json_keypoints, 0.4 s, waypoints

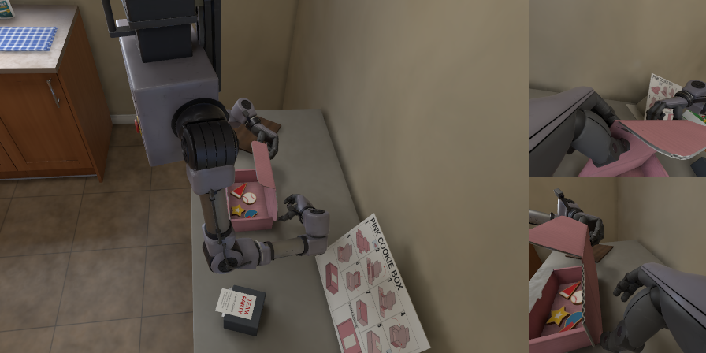R 334 -106 146, -42 39 -82, 68 73 0, 58, tips 15 10 124, 24 83 125, 5 83 125, -11 40 66, -27 38 59. L 353 116 192, -30 -83 -46, -94 34 -1, 2, tips 16 -32 124, 21 -49 124, 5 -48 126, -12 -43 57, -28 -40 51. Base. Camera -99 -780 1252, 29 58 -76, 93 -36 8
{"right": {"points": [385.1, -152.9, 243.6, 307.5, -134.6, 145.7, 360.7, -77.1, 145.7], "thumb": [14.8, 10.0, 124.4], "index": [23.8, 83.3, 125.1], "middle": [5.0, 83.2, 124.9], "ring": [-11.3, 40.2, 66.3], "little": [-27.1, 37.8, 59.3]}, "left": {"points": [389.1, 216.4, 247.3, 342.8, 120.0, 191.7, 363.1, 112.6, 191.9], "thumb": [16.2, -31.7, 123.5], "index": [20.6, -48.5, 123.7], "middle": [5.0, -47.9, 125.6], "ring": [-11.7, -42.6, 56.6], "little": [-27.8, -40.3, 50.9]}, "base": [0.0, 0.0, 0.000]}

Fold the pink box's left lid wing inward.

{"right": {"points": [344.0, -154.1, 238.8, 267.0, -117.9, 145.7, 328.8, -70.3, 145.7], "thumb": [15.5, 10.7, 124.4], "index": [23.5, 83.0, 125.1], "middle": [5.0, 82.9, 125.0], "ring": [-11.3, 40.2, 66.2], "little": [-27.4, 37.8, 59.4]}, "left": {"points": [387.3, 216.6, 241.4, 340.5, 121.0, 185.2, 359.3, 113.9, 185.1], "thumb": [19.3, -70.3, 104.4], "index": [19.5, -31.8, 114.6], "middle": [5.0, -26.4, 111.1], "ring": [-11.6, -42.7, 57.4], "little": [-27.6, -40.3, 50.8]}, "base": [0.0, -0.1, 0.000]}
